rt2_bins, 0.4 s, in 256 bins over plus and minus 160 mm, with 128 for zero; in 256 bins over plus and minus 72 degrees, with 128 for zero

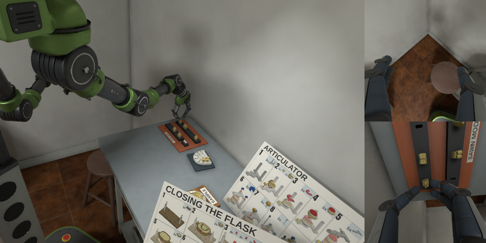R 770 -225 66, 0 0 -100, -86 52 0, 20, tips 0 -20 146, 12 18 147, -12 18 147. L 611 416 53, 57 20 -80, 21 -97 -9, 126, tips 0 75 145, 12 -74 147, -12 -74 147. Base. Camera -331 -768 849, 75 36 -56, 48 -87 9

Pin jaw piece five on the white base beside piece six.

0 128 128 115 128 128 129 202 128 125 128 128 130 128 128 131 128 128 128 128 128 128 128 0 128 128 128 128 128 128 128 128 128 128 128 128
